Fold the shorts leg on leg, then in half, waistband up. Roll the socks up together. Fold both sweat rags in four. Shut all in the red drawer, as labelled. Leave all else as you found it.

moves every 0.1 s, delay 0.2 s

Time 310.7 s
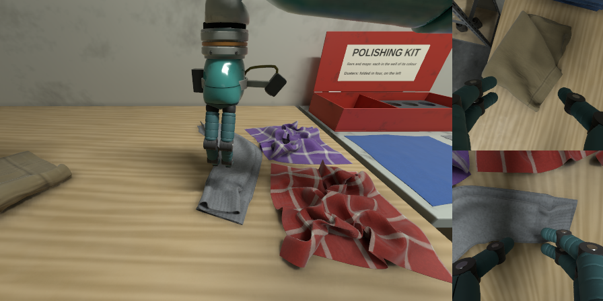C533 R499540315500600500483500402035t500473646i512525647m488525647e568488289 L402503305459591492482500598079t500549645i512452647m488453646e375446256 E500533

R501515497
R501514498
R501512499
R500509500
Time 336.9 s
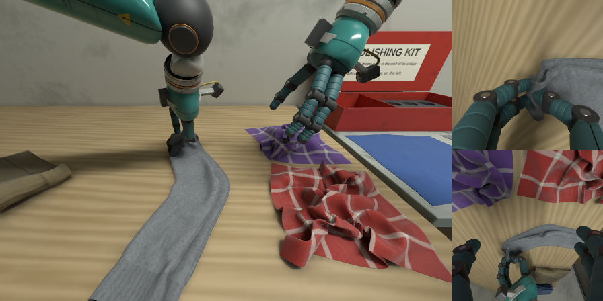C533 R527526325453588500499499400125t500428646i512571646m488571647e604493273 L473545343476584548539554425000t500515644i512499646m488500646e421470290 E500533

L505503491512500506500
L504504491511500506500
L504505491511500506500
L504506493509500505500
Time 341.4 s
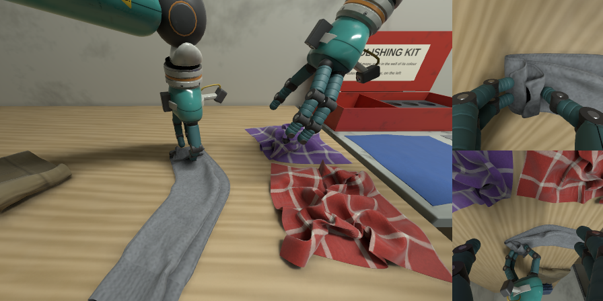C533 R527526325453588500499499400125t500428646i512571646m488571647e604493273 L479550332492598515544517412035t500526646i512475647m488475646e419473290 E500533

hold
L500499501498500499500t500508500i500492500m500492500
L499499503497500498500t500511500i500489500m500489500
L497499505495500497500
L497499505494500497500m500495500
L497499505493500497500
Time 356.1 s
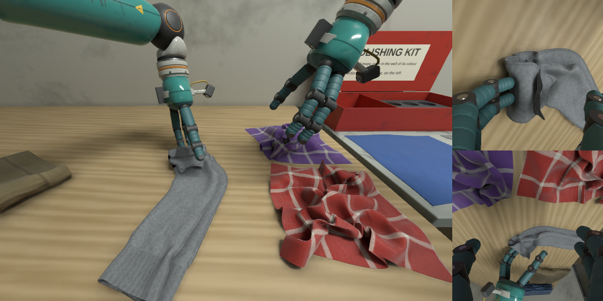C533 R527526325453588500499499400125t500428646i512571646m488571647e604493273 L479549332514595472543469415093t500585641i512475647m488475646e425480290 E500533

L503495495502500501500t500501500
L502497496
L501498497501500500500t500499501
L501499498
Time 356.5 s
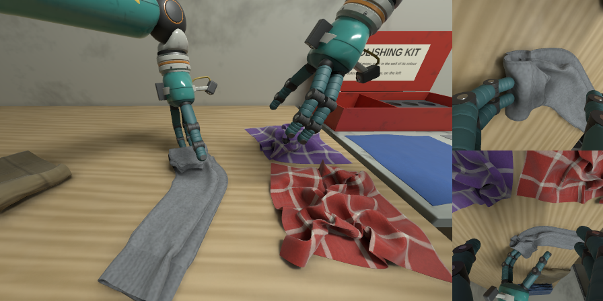C533 R527526325453588500499499400125t500428646i512571646m488571647e604493273 L480547330512596475543472414093t500585641i512475647m488475646e423479290 E500533

hold
Lt500499500
L500500500
Lt500501500
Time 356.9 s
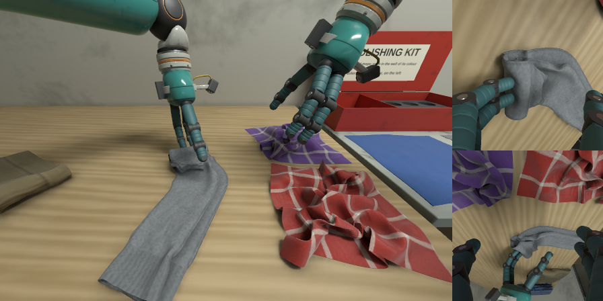C533 R527526325453588500499499400125t500428646i512571646m488571647e604493273 L480546329512596476543473414093t500584642i512475647m488475646e422478290 E500533

L501499499
L502498497501500501500
L503497495502500501500t500499500
L503497493502500501500t500499500
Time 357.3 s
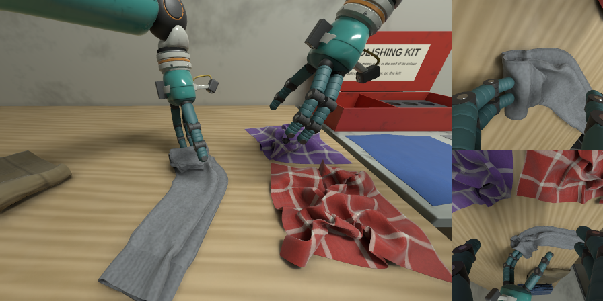C533 R527526325453588500499499400125t500428646i512571646m488571647e604493273 L481546329512596475543473414093t500585641i512475647m488475646e422478290 E500533

L504497492502500501500t500501500
L504498492502499501500
L504499492502499501500
L504499492502500501500t500499500
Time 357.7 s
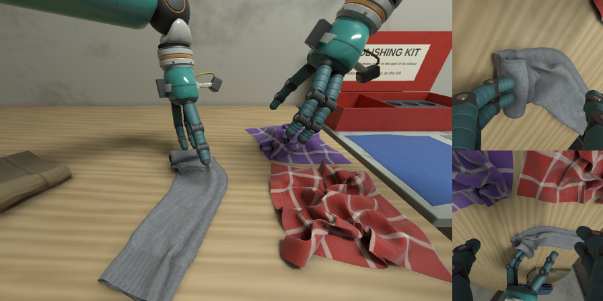C533 R527526325453588500499499400125t500428646i512571646m488571647e604493273 L482544326511597479544476413093t500585641i512475647m488475646e420477290 E500533

L504499492502500501500
L504500492502500501500
L504500492502500501500t500501500
L504500492502500501500
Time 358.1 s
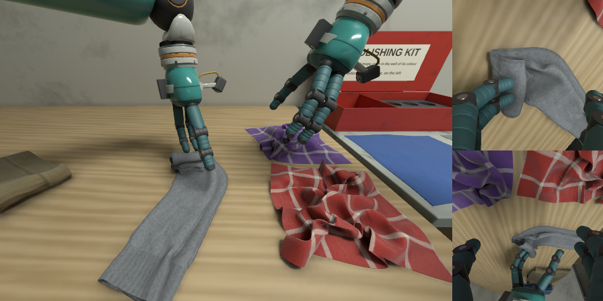C533 R527526325453588500499499400125t500428646i512571646m488571647e604493273 L484544322509598482545480413092t500584641i512475647m488475646e418476289 E500533

L504500492503500501500
L504501492503500501500t500498501
L504502492502500502500
L504504493502500502500t500499500
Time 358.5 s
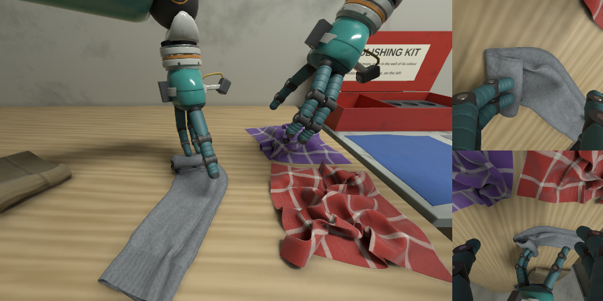C533 R527526325453588500499499400125t500428646i512571646m488571647e604493273 L486544318507599486545484412093t500585641i512475647m488475646e417475289 E500533

L504504494502500501500t500501499
L503503496
L501502498t500502499
Lt500501500
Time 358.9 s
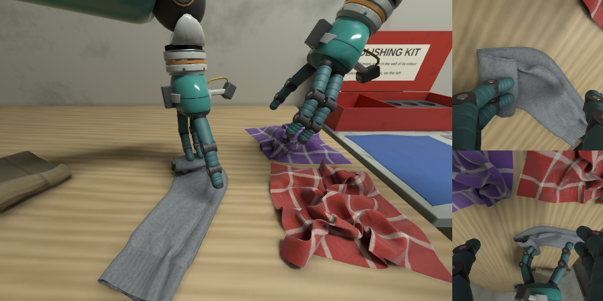C533 R528527322453588499500499400125t500428646i512571646m488571647e605494270 L488547312506599489546488412092t500584641i512475647m488475646e418477285 E500533

hold
hold
Lt500498501
hold
Lt500499500
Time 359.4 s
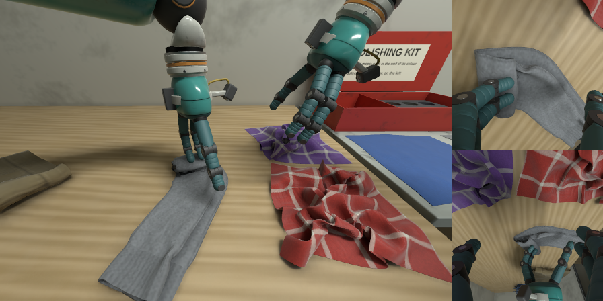C533 R527526325453588500499499400125t500428646i512571646m488571647e604493273 L487546315506599489545487412093t500585641i512475647m488475646e418476289 E500533

Lt500501499
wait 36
L500495501500501500500
L500491502498502499500
L500490505496502498500
L499492509495502498500
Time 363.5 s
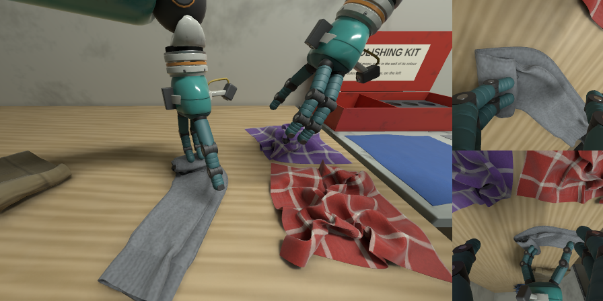C533 R527526325453588500499499400125t500428646i512571646m488571647e604493273 L487545316505599488545487412093t500585641i512475647m488475646e418475289 E500533

L498496513495502498500
L498499516496502497500
L498501519496501498500
L498501520495501498500
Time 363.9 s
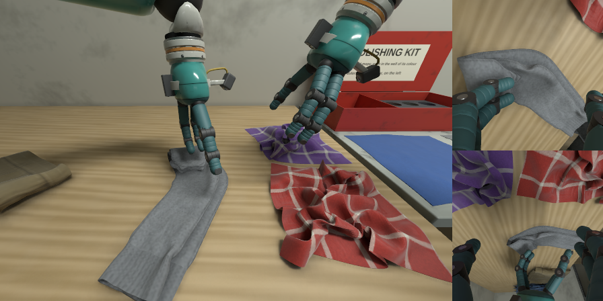C533 R527526325453588500499499400125t500428646i512571646m488571647e604493273 L487542320508598481541479411093t500585641i512475647m488475646e421475290 E500533

L498502519495501498500
L498504516496501498500
L499508514496501498500
L499513512496501498500
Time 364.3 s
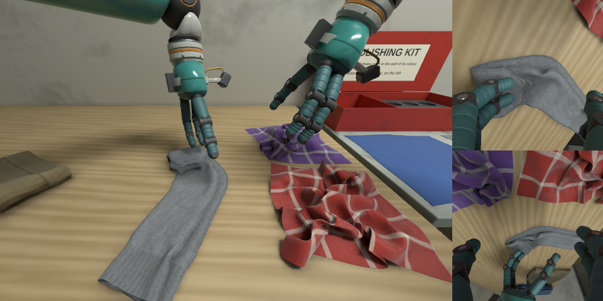C533 R527526325453588500499499400125t500428646i512571646m488571647e604493273 L486542327511596475539472412093t500585641i512475647m488475646e426477291 E500533

L499517507
L499517503499500500500
L500513500
L501510498
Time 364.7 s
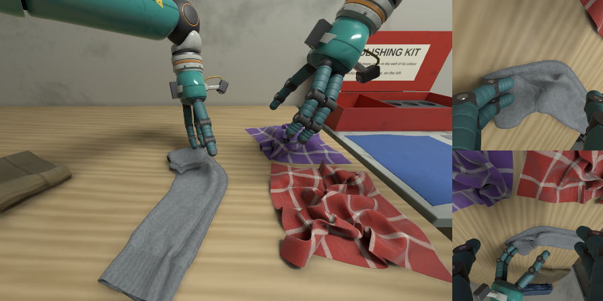C533 R527526325453588500499499400125t500428646i512571646m488571647e604493273 L486549332513594469537466414093t500585641i512475647m488475646e434481291 E500533

hold
hold
hold
L500502500
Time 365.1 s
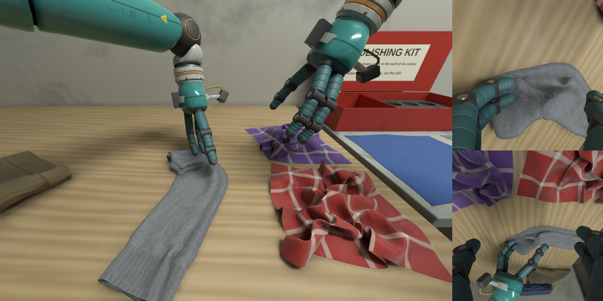C533 R527526325453588500499499400125t500428646i512571646m488571647e604493273 L486552332513594469538467414092t500585641i512475647m488476646e435482291 E500533

L501502499
L502502497
L502503494
L503503492499501499500
L504503491
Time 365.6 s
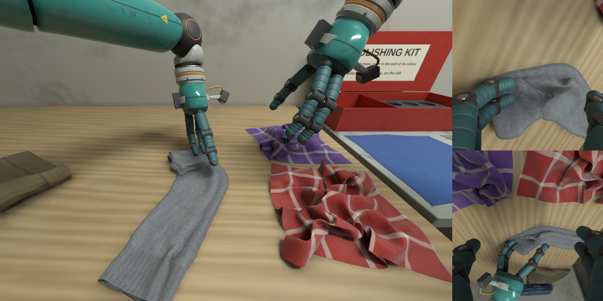C533 R527526325453588500499499400125t500428646i512571646m488571647e604493273 L486552331513594469538467413092t500585641i512475646m488476646e435482291 E500533

L504503491
L503503491500501500500
L502502492500502500500
L502501492499502500500
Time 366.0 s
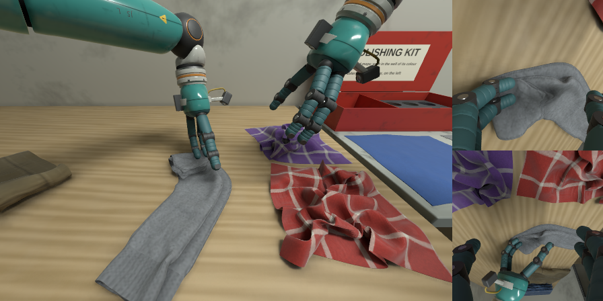C533 R527526325453588500499499400125t500428646i512571646m488571647e604493273 L488552328513594469536466413091t500585641i512476646m488477645e433483291 E500533

L502498493500502500500
L502496493500503500500
L501494494500503500500
L501492494501503500500
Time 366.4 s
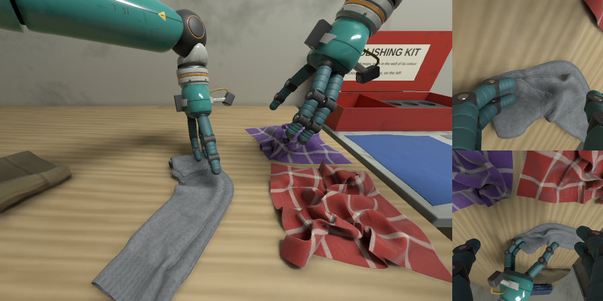C534 R529528319453588500499499400125t500428646i512571646m488571647e606495266 L490553319512594469533467412092t500585641i512475646m488476646e432484284 E500533

L502492494502504500500
L502494494502504500500
L501495494502504501500
L501494494502503501500
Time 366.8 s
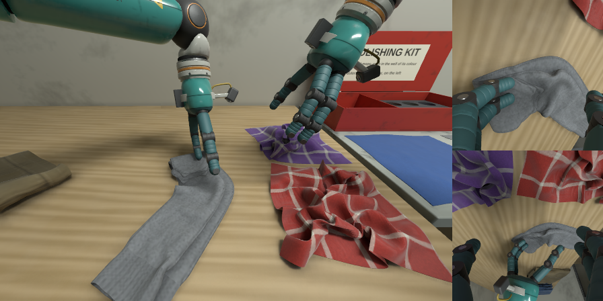C533 R527526325453588500499499400125t500428646i512571646m488571647e604493273 L489548322510595471528469409093t500585641i512475647m488475646e428480291 E500533

L501495493502503500500
L501496493502504500500
L501496493502504501500
L501496493502505501500
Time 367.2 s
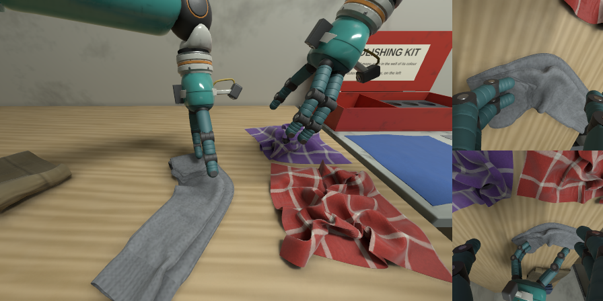C533 R527526325453588500499499400125t500428646i512571646m488571647e604493273 L489546320508596473524472407093t500585641i512475647m488475646e426479291 E500533

L501497492501505500500
L501497492501504500500
L501498492502504500500
L501498492502504500500
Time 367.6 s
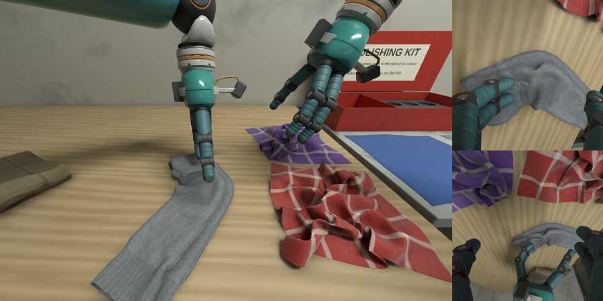C533 R528527322453588499500499400125t500428646i512571646m488571647e605494270 L490546313505597475518475405093t500585641i512475647m488475646e425479287 E500533

L500499494501504501500
L500499497
L500500498500501500500
hold
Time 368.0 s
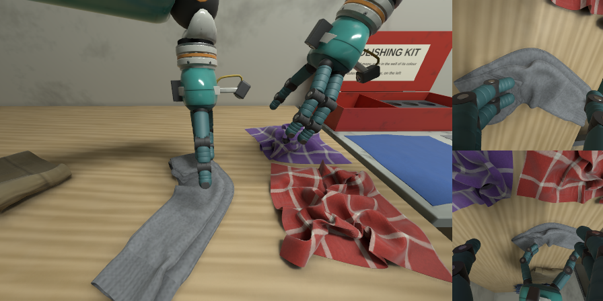C533 R527526325453588500499499400125t500428646i512571646m488571647e604493273 L490544314503597477512477403093t500585641i512475647m488475646e424476290 E500533

hold
hold
L499500500501499500500t500482505i500497500m500497500
L498500500503497501500t500478505
L497500500505496501500m500497500
